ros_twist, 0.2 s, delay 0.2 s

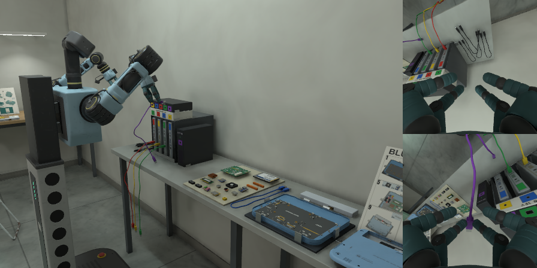R 408 -83 1108, 21 -35 -91, 63 76 -15, 37, tips 19 -27 111, 19 26 111, -19 12 130, -19 -13 130. L 413 336 1136, 49 -18 -85, 34 94 0, 37, tips 19 26 111, 19 -26 111, -19 -19 131, -19 18 131. Base. Camera -383 -1441 1324, 60 76 -24, 78 -62 -1

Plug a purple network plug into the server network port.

right_twist: {linear: {x: -0.147, y: -0.030, z: 0.162}, angular: {x: 0.05, y: 0.01, z: 0.40}}
right_gripper: {position: 0.037}
right_thumb: {thumb_x: 0.000, thumb_y: 0.000, thumb_z: 0.000}
right_index: {index_x: 0.000, index_y: 0.000, index_z: 0.000}
right_middle: {middle_x: 0.000, middle_y: 0.000, middle_z: 0.000}
right_ring: {ring_x: 0.000, ring_y: 0.000, ring_z: 0.000}
left_twist: {linear: {x: -0.002, y: 0.000, z: 0.001}, angular: {x: 0.00, y: 0.00, z: 0.00}}
left_gripper: {position: 0.037}
left_thumb: {thumb_x: 0.000, thumb_y: 0.000, thumb_z: 0.000}
left_index: {index_x: 0.000, index_y: 0.000, index_z: 0.000}
left_middle: {middle_x: 0.000, middle_y: 0.000, middle_z: 0.000}
left_ring: {ring_x: 0.000, ring_y: 0.000, ring_z: 0.000}
cmd_vel: {linear: {x: 0.000, y: 0.000}, angular: {z: 0.00}}
